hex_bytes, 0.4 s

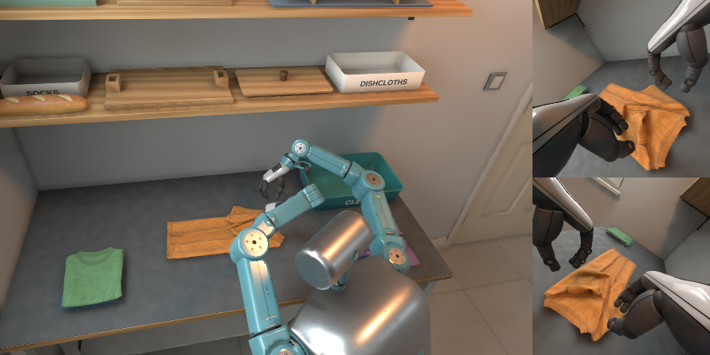R 93 1037 1125, 3 98 -17, -98 0 -21, 21, tips 15 29 124, 21 65 125, 4 65 125. L 100 1038 987, 2 99 17, 99 0 -13, 21, tips 15 -29 124, 21 -65 125, 4 -65 126. Base. Camera 1950, 4 64 77, 100 -7 0

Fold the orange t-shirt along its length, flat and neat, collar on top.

800800800800800800C7B800800800800800800800800800800800800800800800C73800800800800800800800800800AAEC026DE
